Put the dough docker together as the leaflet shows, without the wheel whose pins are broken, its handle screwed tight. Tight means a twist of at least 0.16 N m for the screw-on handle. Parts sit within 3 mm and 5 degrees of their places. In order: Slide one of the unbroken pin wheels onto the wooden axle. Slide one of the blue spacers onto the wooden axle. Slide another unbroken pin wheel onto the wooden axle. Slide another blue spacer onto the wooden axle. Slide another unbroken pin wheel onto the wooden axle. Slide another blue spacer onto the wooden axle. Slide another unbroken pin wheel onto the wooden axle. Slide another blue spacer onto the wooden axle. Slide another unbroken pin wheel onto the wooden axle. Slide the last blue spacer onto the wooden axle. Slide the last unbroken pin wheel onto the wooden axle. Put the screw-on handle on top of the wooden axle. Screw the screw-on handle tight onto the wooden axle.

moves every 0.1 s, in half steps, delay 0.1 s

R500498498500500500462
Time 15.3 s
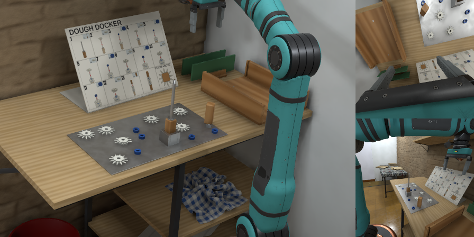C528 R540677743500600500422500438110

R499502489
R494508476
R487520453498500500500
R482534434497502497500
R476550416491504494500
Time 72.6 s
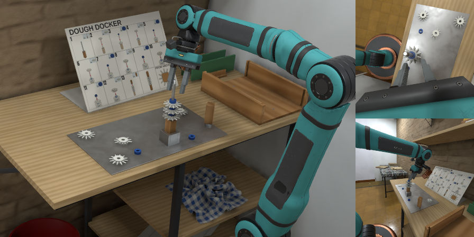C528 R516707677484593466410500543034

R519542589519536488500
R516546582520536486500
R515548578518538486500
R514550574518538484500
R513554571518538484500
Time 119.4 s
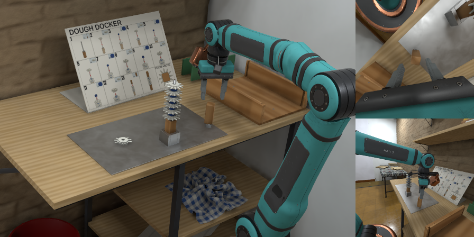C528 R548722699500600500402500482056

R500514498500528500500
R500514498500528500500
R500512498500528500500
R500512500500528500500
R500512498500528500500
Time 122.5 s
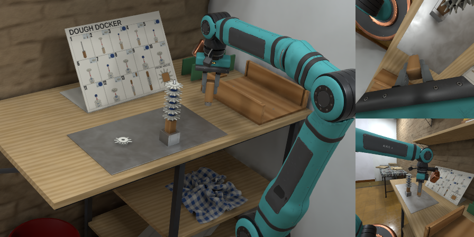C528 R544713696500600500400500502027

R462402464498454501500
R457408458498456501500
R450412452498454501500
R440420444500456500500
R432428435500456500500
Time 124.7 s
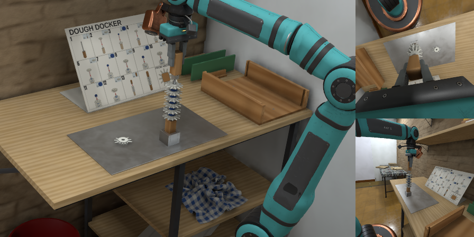C528 R514680669500600500420500440027

R502510499
R502510499
R500510498
hold
hold
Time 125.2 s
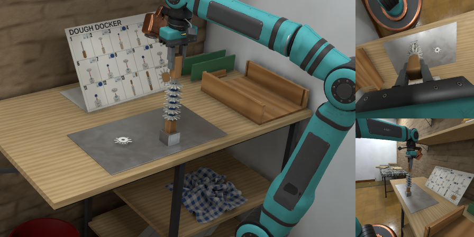C528 R514683669500600500420500440028

R502498499
hold
hold
hold
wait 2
R502498500500532500500
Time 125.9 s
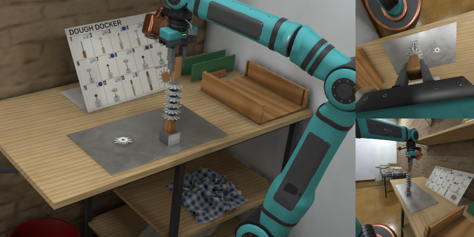C528 R514683669500600500420500440027

R502498500500564500500
R502498499500600500500
R500498498502618499500
R500498498502630499500
R500498498500634498500
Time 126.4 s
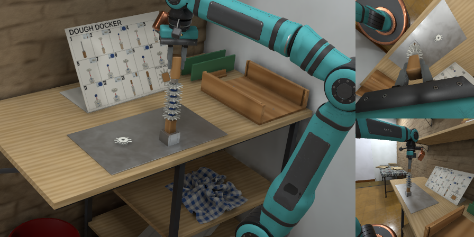C528 R514683669500600500401500487027

R502498499500634500500
R502498499502632500500
R502498499502620500500
R500498500500602498500
R500498500500570500500
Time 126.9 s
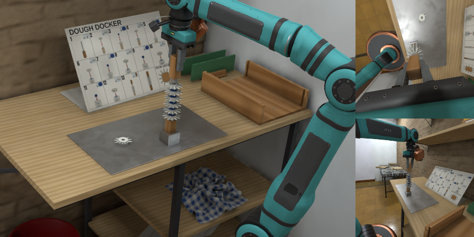C528 R514683669500600500443500582027

R500498500500542500521
R502500499502518500500
hold
hold
R500498498500500500500
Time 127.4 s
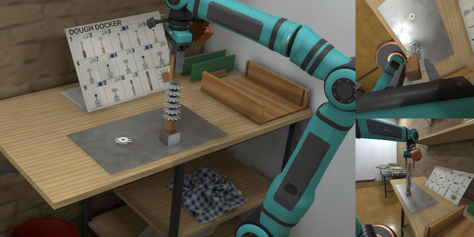C528 R514684669500600500466500594048

hold
hold
hold
hold
R502498499500470500500
R502498499500438500500
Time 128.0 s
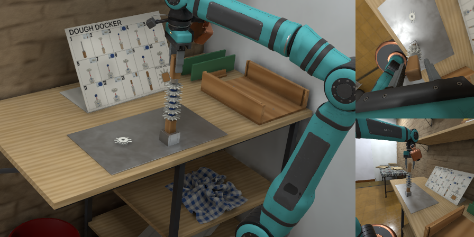C528 R514684669500600500466500594048

R502498499500402500500
R500498498500382500500
R500498498500370500500
R500498498500366502500
R502498499500364502500
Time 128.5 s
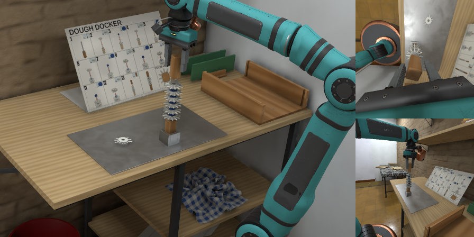C528 R514684669501600500413501550048

R502498499500364502500
R502498499500364500500
R502498499500366500500
R502498499500366500500
R502498499500366502500
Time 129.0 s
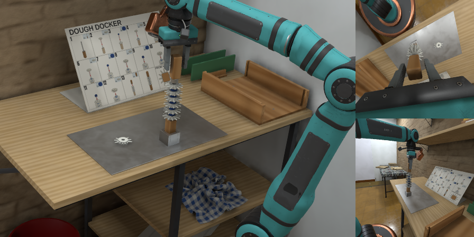C528 R514684669501600500414500450048

R500498498500366502500
R500498498500366502500
R500498498500366500500
R502498499500366500500
R502498499500364500500
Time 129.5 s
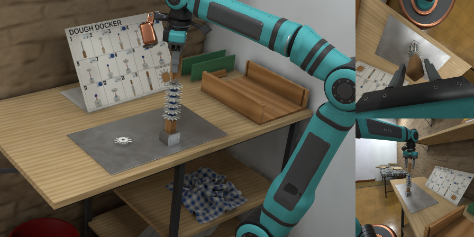C528 R514684669500600500500500400048

R502498499500364500500
R500498498500366500500
R500498500500366500500
R500498500500366500500
R502498499500368500500
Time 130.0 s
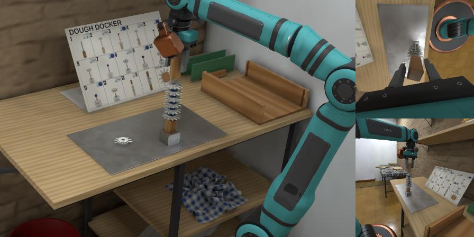C528 R514684669500600500586500449048

R502498499500382500500
R502498499500402498500
R500498498500438498500
hold
hold
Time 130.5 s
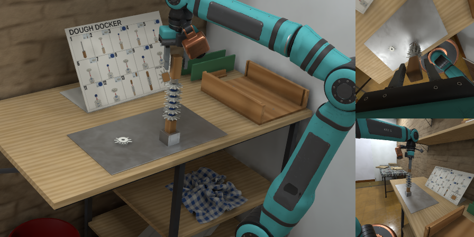C528 R514684669500600500595500531048

R502498499500500500460
R502498499500500500460
R502498499500500500460
R500498498500500500472
R500498498500506500500
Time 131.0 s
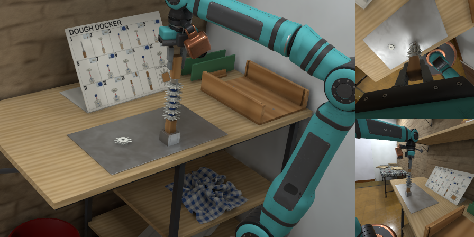C528 R514684669500600500594500534028

R500498498500528500500
R502498499500558500500
R502498499500592500500
R502498499500616500500
R500498498500628500500
